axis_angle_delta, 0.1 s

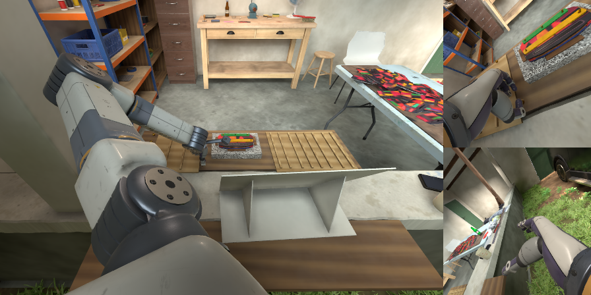R 495 -313 283, 69 66 -30, 69 -72 -1, 96, tips 15 -12 123, 21 106 124, 4 106 125, -13 107 122, -28 104 102. L 297 639 26, 1 0 -100, -38 -92 0, 11, tips 18 -28 107, 17 -65 108, 7 -43 74, -10 -40 66, -21 -39 59. Base. Head 62 41. Camera 88 75 618, 35 67 -66, 89 -46 0

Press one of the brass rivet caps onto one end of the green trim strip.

right position: 0.0 0.0 0.0
left position: -1.1 -0.2 -0.7; rotation: -0.49 0.87 0.02 0.2; gripper: 1.1; thumb: 0.0 0.0 0.0; index: 0.0 0.0 0.0; middle: 0.0 0.0 0.0; ring: 0.0 0.0 0.0; little: 0.1 0.1 -0.1
base: 0.0 0.0 0.0
